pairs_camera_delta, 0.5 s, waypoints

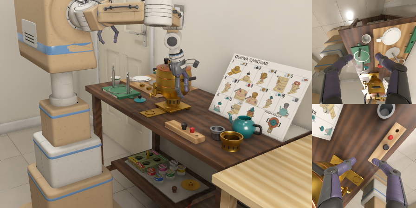R 117 -49 1463, 22 86 45, -40 50 -77, 39, tips 0 -28 146, 0 28 147. L -275 -368 2051, 12 98 13, 88 -16 45, 56, tips 0 37 146, 0 -36 147. Base. Camera 1392, 1 -94 -34

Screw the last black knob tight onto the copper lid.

R: position x=-1 y=+85 z=-49 rotation rx=-10.2 ry=-32.1 rz=+0.1 grip=-1 thumb thumb_x=+0 thumb_y=+0 thumb_z=+0 index index_x=+0 index_y=+0 index_z=+0 | L: position x=+0 y=+0 z=+0 grip=+1 thumb thumb_x=+0 thumb_y=+0 thumb_z=+0 index index_x=+0 index_y=+0 index_z=+0 | base forward=+0 left=+0 turn_left=+0.0
